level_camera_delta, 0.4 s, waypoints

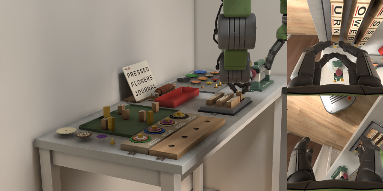R 516 321 1711, 0 100 0, -100 0 5, 126, tips 18 -74 147, 18 74 147, -18 74 147, -18 -74 147. L 368 429 1833, 20 92 35, -87 0 49, 15, tips 18 15 146, 18 -16 146, -18 -6 145, -18 6 145. Base. Camera 497, -1 24 97, 100 3 0

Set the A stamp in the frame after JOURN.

R500500500 L498514497500500500485t500492497i500512496m500510495r500490495 B500500500
